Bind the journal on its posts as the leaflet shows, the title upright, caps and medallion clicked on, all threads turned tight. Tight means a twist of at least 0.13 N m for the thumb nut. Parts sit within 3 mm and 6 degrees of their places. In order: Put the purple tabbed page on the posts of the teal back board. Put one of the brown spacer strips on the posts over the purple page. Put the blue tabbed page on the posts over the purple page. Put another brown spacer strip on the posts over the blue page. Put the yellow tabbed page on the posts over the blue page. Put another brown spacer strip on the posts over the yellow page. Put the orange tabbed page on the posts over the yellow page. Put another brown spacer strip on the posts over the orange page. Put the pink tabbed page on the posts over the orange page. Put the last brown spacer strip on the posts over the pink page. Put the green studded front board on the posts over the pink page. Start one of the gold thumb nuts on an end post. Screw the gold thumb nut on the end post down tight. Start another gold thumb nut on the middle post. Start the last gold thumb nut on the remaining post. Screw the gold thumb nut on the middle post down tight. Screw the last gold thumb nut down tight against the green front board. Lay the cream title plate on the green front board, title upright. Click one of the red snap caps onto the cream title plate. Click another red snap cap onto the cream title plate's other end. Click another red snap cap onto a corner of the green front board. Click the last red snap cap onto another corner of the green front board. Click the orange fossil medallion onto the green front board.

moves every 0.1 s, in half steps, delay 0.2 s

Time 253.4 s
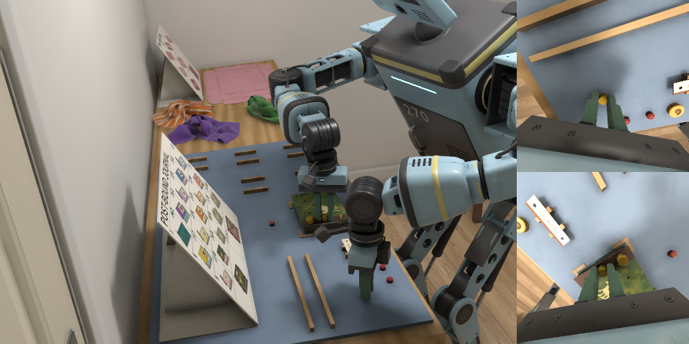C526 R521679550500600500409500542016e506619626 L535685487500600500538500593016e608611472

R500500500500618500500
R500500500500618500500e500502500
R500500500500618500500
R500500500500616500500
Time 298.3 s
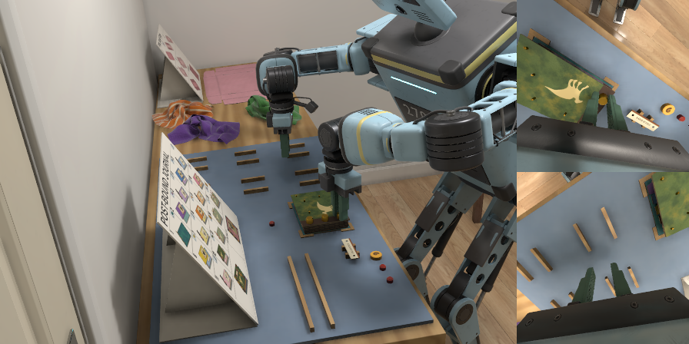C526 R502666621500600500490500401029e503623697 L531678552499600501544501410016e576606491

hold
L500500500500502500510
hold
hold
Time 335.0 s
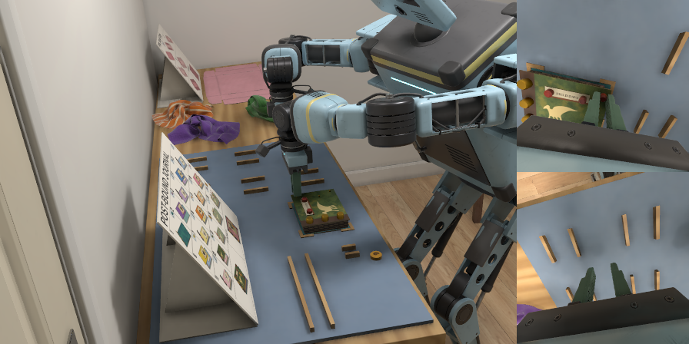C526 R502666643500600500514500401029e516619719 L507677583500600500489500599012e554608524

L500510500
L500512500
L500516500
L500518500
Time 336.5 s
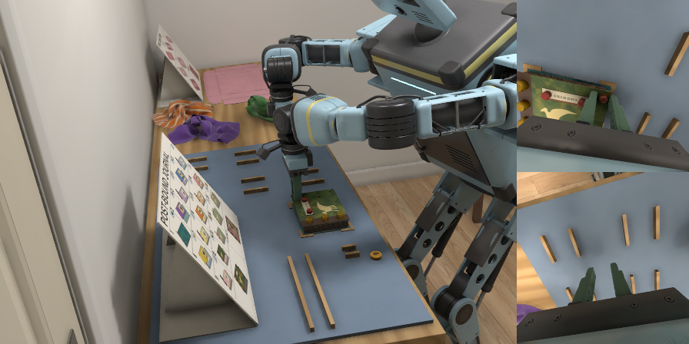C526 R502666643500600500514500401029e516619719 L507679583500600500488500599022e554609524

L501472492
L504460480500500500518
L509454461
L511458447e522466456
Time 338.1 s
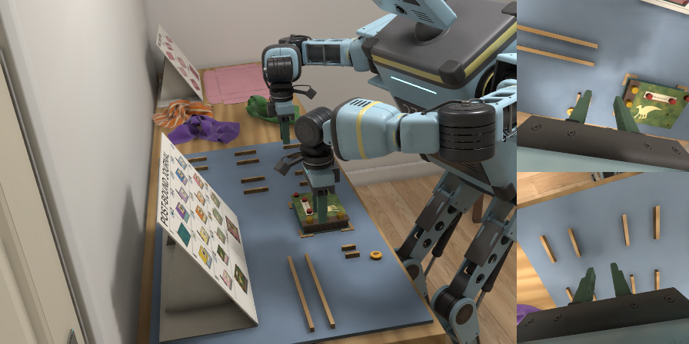C526 R502666643500600500514500401029e516618719 L518665530500600500489500599040e581601487

L513500441
L510500455
L506500471
L503500486
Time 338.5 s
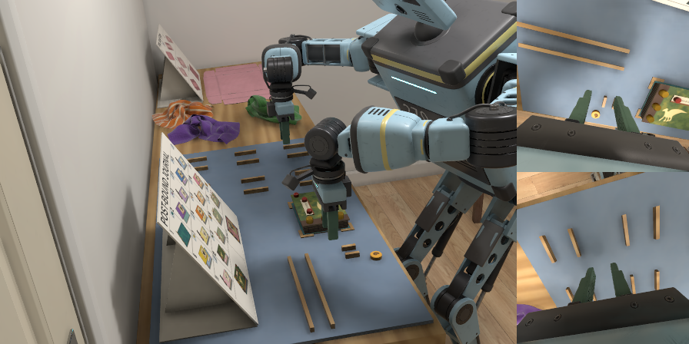C526 R502666643500600500514500401029e516618719 L521665513500600500489500599040e591601480

L501500494
hold
hold
hold
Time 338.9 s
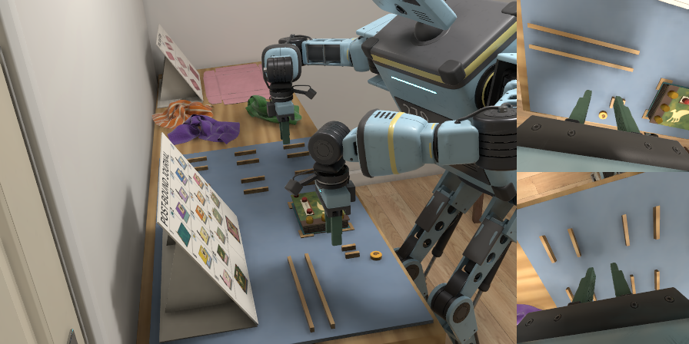C526 R502666643500600500513500401029e516618719 L522665510500600500489500599040e592602479

B499498503
B496493513
B493485527
B490477539
L498498504 B488471548
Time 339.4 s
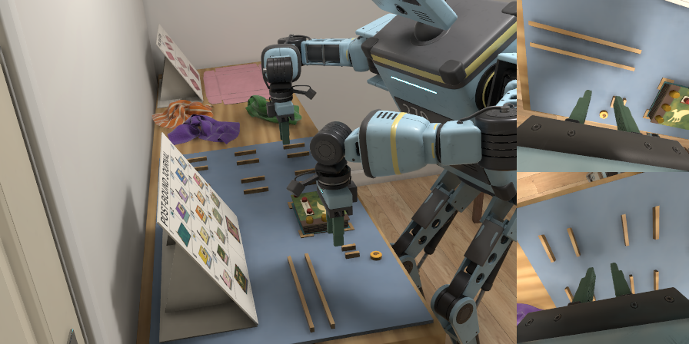C526 R502666642500600500516500401029e512618718 L525665509500600500486500599040e598602481

B487469553
B487469555
B487471552
B489475544
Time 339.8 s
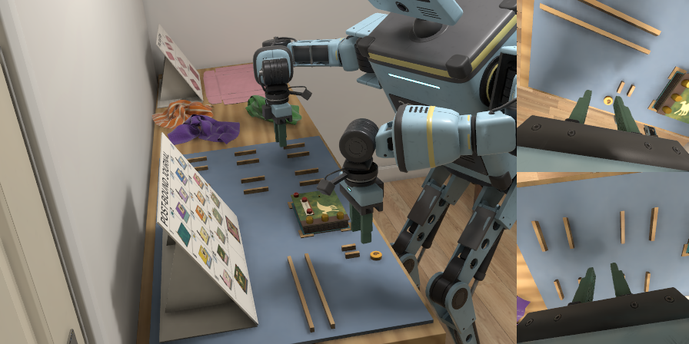C526 R498666638500600500531500405029e496618714 L540665510500600500471500596040e618602493

B492481533
B495488520
hold
hold
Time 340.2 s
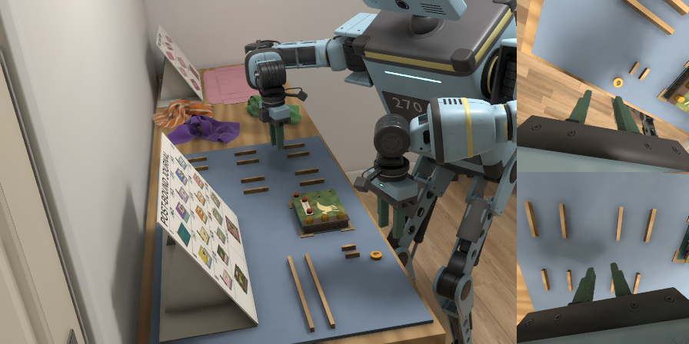C526 R496666634500600500542500409029e486618710 L553665512500600499460500592040e631602503

R493500491497486506500 B500500500
R480502482495470510500
R467506471493464511500
R454506456491464511500
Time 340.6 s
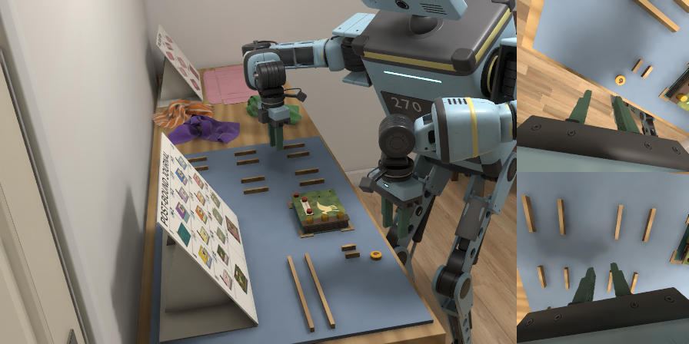C526 R494666632497600498549500413029e486618709 L554665511500600500459500591040e631602504

R441508439491466513500
R430510428489466511500
R423510424489466511500e486506455
R421510424489466511500
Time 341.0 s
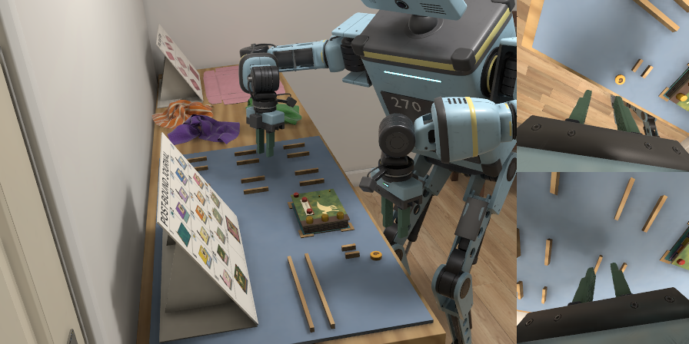C526 R483668621490599490571500429029e484621702 L554665512500600500459500591040e631602504

R423508422487464509500
R425508422487464507500
R425510422487466507500
R425510422485466507500
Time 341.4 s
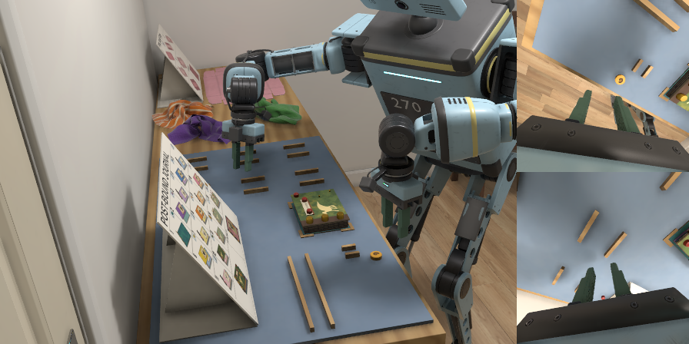C526 R466670604488597479587500451029e481623691 L554665512500600500459500591040e631602504

R427510422484466505500e497506438
R429510424484466505500
R434506429484466505500
R443506439484466503500
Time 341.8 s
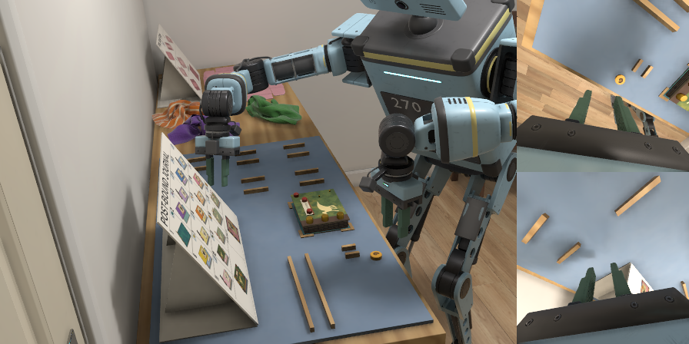C526 R450673587492594467597499475029e480625677 L554665512500600500459500591040e631602504

R456504450484466501500
R469504461484466501500
R480502474486472501500
R489500485490480501500
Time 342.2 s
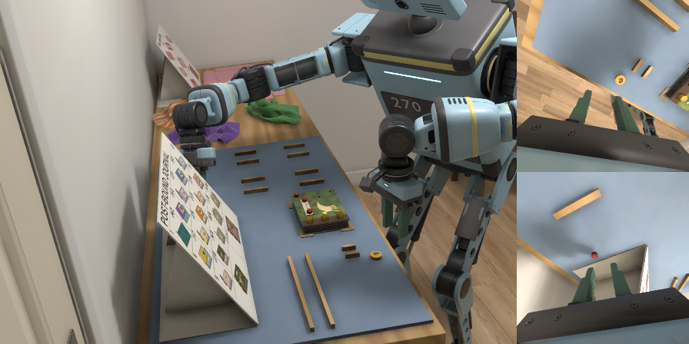C526 R439674575501589455600499502029e482627662 L554665512500600500459500591040e631602504

R496500494
hold
R500500500500500500500
hold
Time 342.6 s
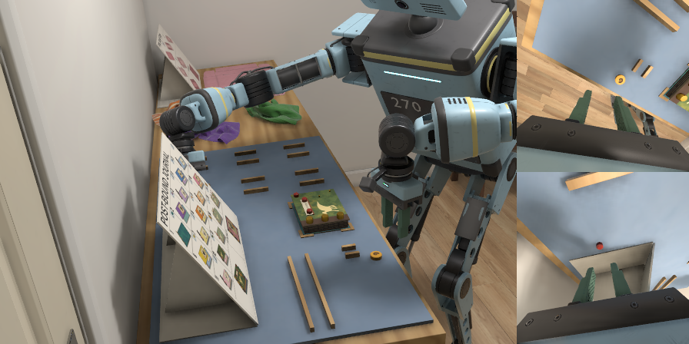C526 R437674572507587451599500514029e483628659 L554665512500600500459500591040e631602504

hold
hold
R500510504
R501522506
R501532508
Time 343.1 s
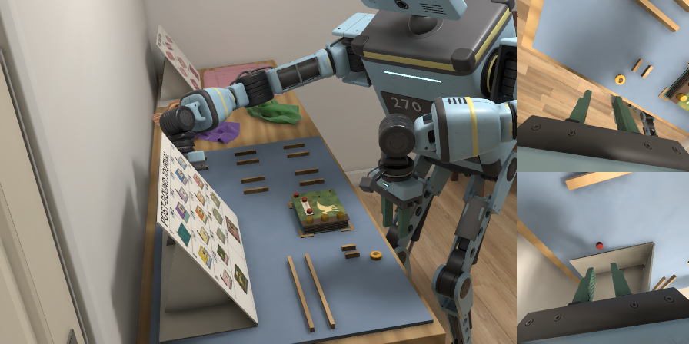C526 R437675573507587451599500514029e483628659 L554665512500600500459500591040e631602504

R499534506
R498534504
R500528502
R500518502
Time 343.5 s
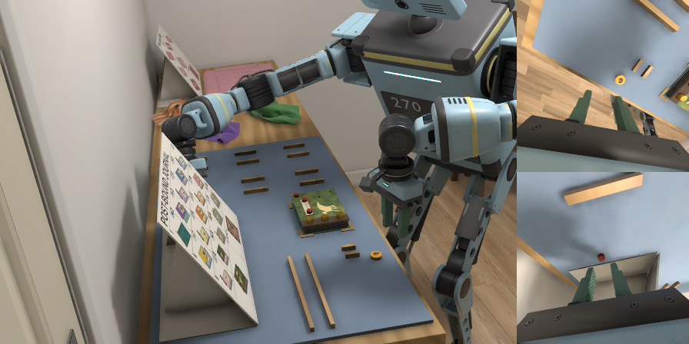C526 R437681574507587451599500514029e483631660 L554665512500600500459500591040e631602504

R500512500
hold
R500502500
R500500502500500500479
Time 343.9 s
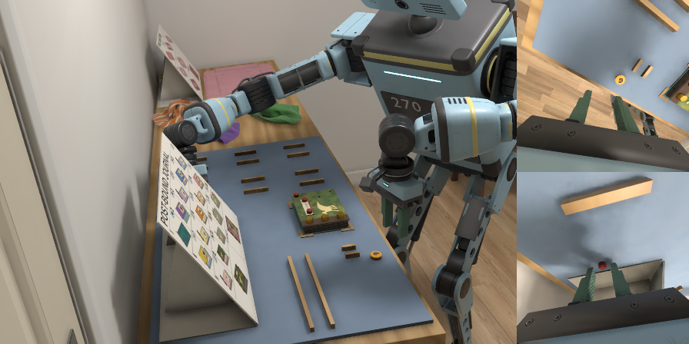C526 R437685574507587451599500514029e484633659 L554665512500600500459500591040e631602504

hold
R500500500
hold
hold
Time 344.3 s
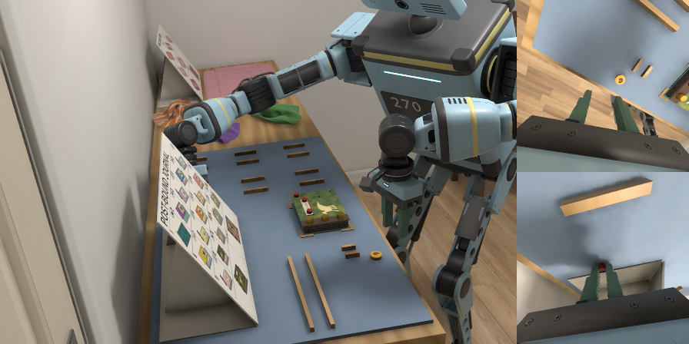C526 R437685574507587451599500514013e484633659 L554665512500600500459500591040e631602504

hold
R500494500
R500486500500502500500
R506472503500516500500e491486533
R517462509500532500500
R534460517500538498500
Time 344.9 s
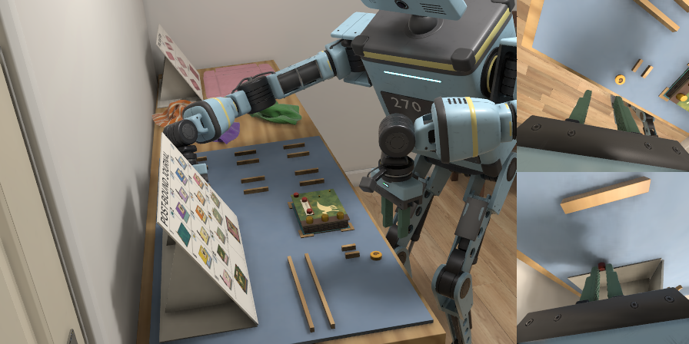C526 R437684574507587451599500514013e484632660 L554665512500600500459500591040e631602504

R552464524500538498500
R571474528500538500500
R583484531500536498500
R593492530500536498500
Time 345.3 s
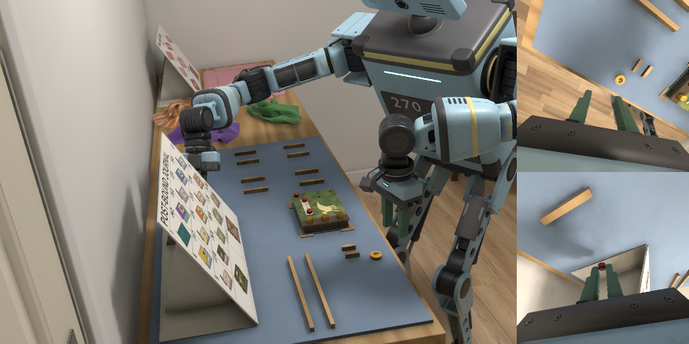C526 R446675578491587451599501484013e481629678 L554665512500600500459500591040e631602504

R599498528500538498500
R601502525500538498500e502498518
R600502524502538498500
R600502518502540498500
